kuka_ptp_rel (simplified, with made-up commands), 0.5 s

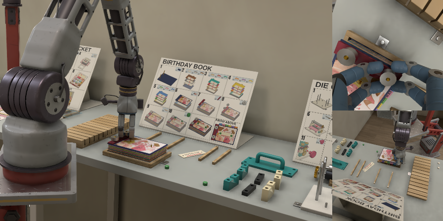R joints -54 33 122 0 25 -28, 555 373 45, 0 0 -100, 14 99 1, 11, tips 18 -13 131, 18 13 131, -18 13 131, -18 -13 130. Torso joints 403. Base. Camera 376 -1099 557, 20 94 -27, 98 -19 6

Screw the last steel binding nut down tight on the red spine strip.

PTP_REL {A1 -0.11, A2 0.04, A3 -0.10, A4 -0.47, A5 0.20, A6 -63.16}
GRIP(10.8)
